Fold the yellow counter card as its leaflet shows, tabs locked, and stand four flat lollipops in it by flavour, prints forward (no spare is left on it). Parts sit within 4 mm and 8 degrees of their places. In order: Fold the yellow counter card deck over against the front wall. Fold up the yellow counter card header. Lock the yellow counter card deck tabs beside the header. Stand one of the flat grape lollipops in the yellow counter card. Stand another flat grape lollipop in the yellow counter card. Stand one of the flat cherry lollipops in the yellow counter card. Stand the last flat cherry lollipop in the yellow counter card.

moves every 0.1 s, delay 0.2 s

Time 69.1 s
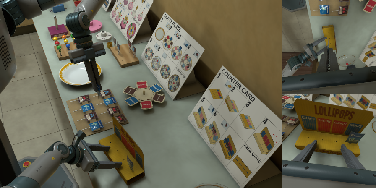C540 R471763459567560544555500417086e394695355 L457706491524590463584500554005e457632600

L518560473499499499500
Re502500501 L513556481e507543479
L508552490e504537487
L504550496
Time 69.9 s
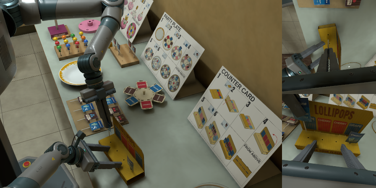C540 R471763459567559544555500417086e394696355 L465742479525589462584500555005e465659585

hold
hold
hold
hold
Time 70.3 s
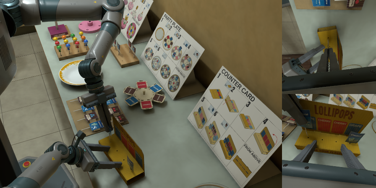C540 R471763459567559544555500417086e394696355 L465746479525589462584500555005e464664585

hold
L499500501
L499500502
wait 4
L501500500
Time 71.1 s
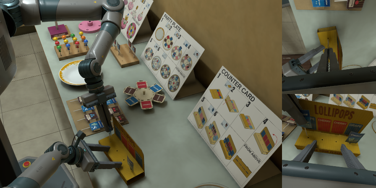C540 R471763459567559544555500417086e394696355 L465746479525589462584500555005e464664585

L502501500501500501500
L501502499
L500502500
hold
L500501501
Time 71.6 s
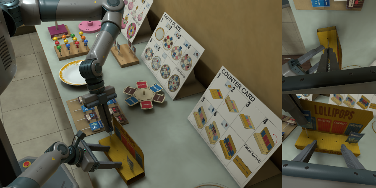C540 R471763459567560544555500417086e394696355 L466747479524590463584500555005e464664585

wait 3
L499500500
L499501500
L499503500
L499505500
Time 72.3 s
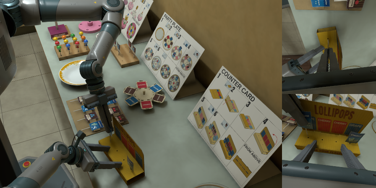C540 R471763459567559544555500417086e394696355 L466747479524590463584500555005e464664584

L499507500
L499508500
L500506501
L500503501
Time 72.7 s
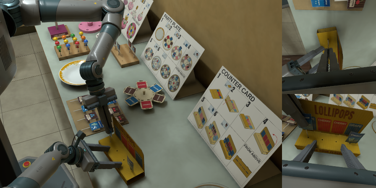C540 R471763459567559544555500417086e394696355 L466749479524590463584500555005e464665584

hold
hold
L499506500
L499512500
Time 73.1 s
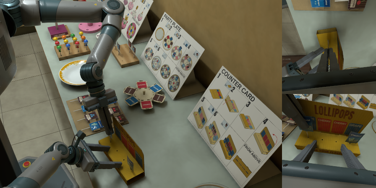C540 R471763459567559544555500417086e394696355 L466751479524590463584500555005e464667584

L499517500
L499518501
L499515501
L500509501
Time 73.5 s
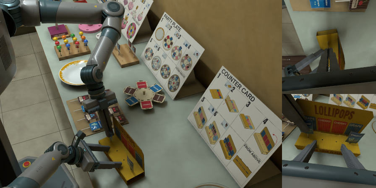C540 R471763459567560544555500417086e394696355 L466754479524590463584500555005e464669584

L499504501
L499501501500500500513
hold
hold
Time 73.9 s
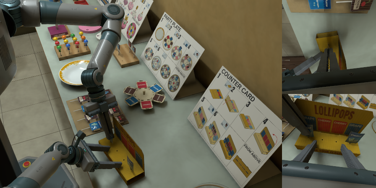C540 R471763459567559544555500417086e394696355 L466758479524590463584500555006e463672584

hold
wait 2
L496488505
L493475510e501480509
L489458517
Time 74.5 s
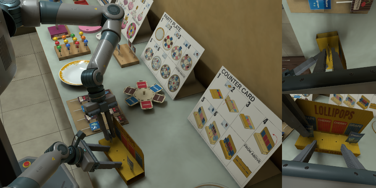C540 R471763459567559544555500417086e394696355 L466758479524590463584500555018e463672584

L486449524
L486451535
L488460546
L492475559500501500500e477477561
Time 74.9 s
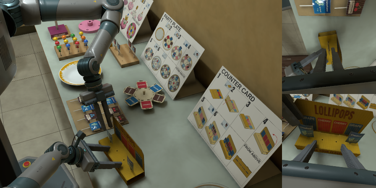C540 R471763459567559544555500417086e394696355 L462745484524590463584500555018e463664588

L496488567500502500503e469483570
L498497572
L498500573501502501500
L498501574
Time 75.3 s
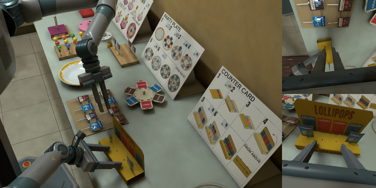C540 R471763459567559544555500417086e394695355 L460737503524589463584500554021e457656606

L499501574501502500500e442492570
L499502574
L499502574500502500503
L499502574
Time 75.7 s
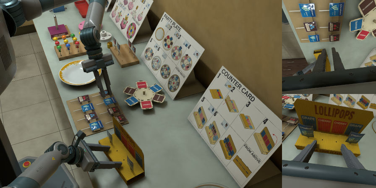C540 R471763459567560544555500417086e394696355 L459737527523590463585500552021e440654630

L499502573501502501500
L499501573
L499501573501502500500
L498501573
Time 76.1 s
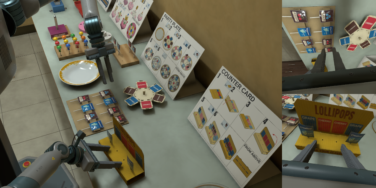C540 R471763459567560544555500417086e394695355 L459738551522590462586500550024e417653650

L498501574501502500500
L499501574
L499502573501502500503
L499502573e447509510
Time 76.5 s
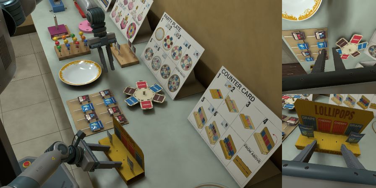C540 R471763459567560544555500417086e394695355 L458739575521590462587500549024e393655661

L499501573501502500500e452510508
L499501573e459511505
L499501573501502500500e467509503
L499502573501502500500e472507502
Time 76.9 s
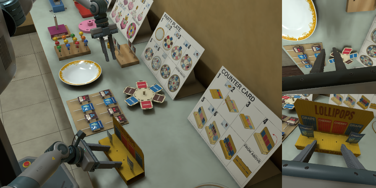C540 R471763459567560544555500417086e394696355 L458739599520590462588500547027e374658665

L498501573501502500500e479505501
L498501573501502500500e486505500
L499501573501502500503
L499501573
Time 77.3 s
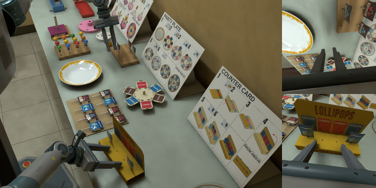C540 R471763459567560544555500417086e394695355 L457740622519590462589500545027e364661666

L499501572501502500500
L499501569
L499501563e511499500
L499500550501501500500e512500500
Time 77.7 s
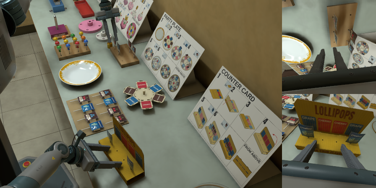C540 R471763459567560544555500417086e394695355 L457741646519590461590500543030e361661666

L499500535e510500500
L499499519e507499500
Le505499500
L499499502
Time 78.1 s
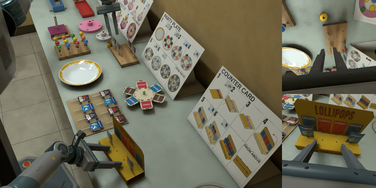C540 R471763459567560544555500417086e394696355 L456741662518590461591500542030e364661666

L500499500501500500500
L500499500
hold
hold
L499498499
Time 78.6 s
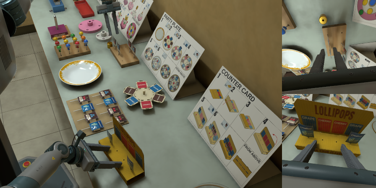C540 R471763459567560544555500417086e394695355 L456741664518591462591500542030e365661666

L499498498
hold
L499498498
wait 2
L499503499
L499508499
L500518499
L500527500500501500500
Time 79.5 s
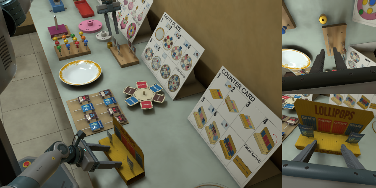C540 R471763459567560544555500417086e394695355 L456741663518591462591500542030e365661666

L500531500
L499530500
L499523500
L498517500
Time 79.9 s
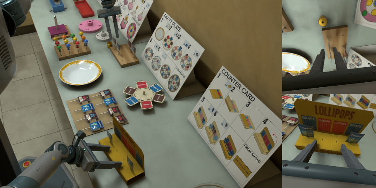C540 R471763459567560544555500417086e394695355 L456749663517591461591500541030e368660665

L499509499
L499504499
hold
L499499499500500500470
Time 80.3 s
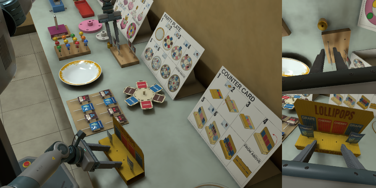C540 R471763459567560544555500417086e394695355 L456756663517591461591500541030e371660665

hold
hold
hold
hold
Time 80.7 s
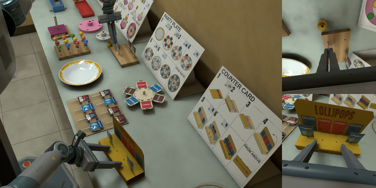C540 R471763459567560544555500417086e394695355 L456756663517591461591500541005e371660665

hold
L500492499
L500484499
L500469499
L499457497
L500448488500499500500
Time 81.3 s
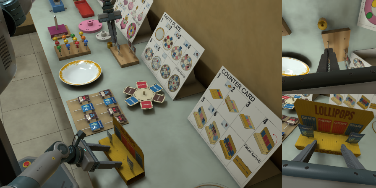C540 R471763459567560544555500417086e394695355 L456754663517591461591500541005e370660665

L501447475500498500500
L503459456e485503500
L504474441
L506487431499499500500
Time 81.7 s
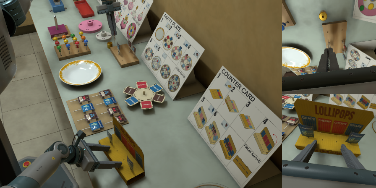C540 R471763459567560544555500417086e394695355 L457738659518591462591500542005e364660666

L506493427499499500500
L505495425499498500500
L505494424e513497500
L505494424e519498499
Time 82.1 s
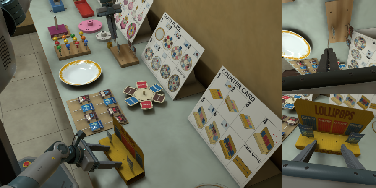C540 R471763459567560544555500417086e394695355 L459734638518591462590500543005e363660666

L505495424499499500500
L506494424
L505495424499498500500
L505495424
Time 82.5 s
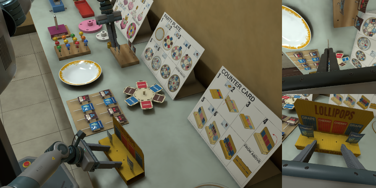C540 R471763459567560544555500417086e394696355 L462732614519591463589500545005e368659666

L505495425499498499500
L505494425
L505495425
L504495424499499500500e560489479
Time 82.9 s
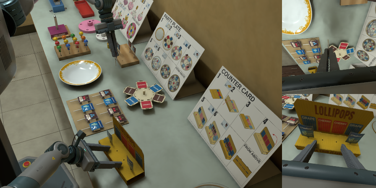C540 R471763459567560544555500417086e394696355 L464731590520591463588500547005e381656664

L503495424499499500500e564488475
L500495424499498500500e566487470
L498495425e566487466
L495494425e567489459
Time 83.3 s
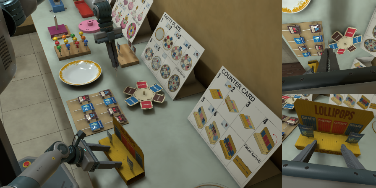C540 R471763459567560544555500417086e394695355 L466730566521591463588500548005e400653658

L493495425499499500500e566491454
L490495425499498499500
L488496426
L485495426
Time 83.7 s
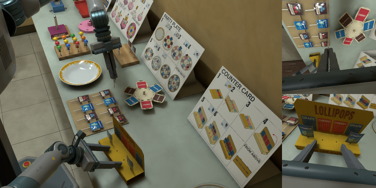C540 R471763459567560544555500417086e394695355 L466729542521590463587500549005e422649647

L484495427499499500500e557498435
L485496426499498500500e555500428
L489497426e550501425
L496498426e544502422
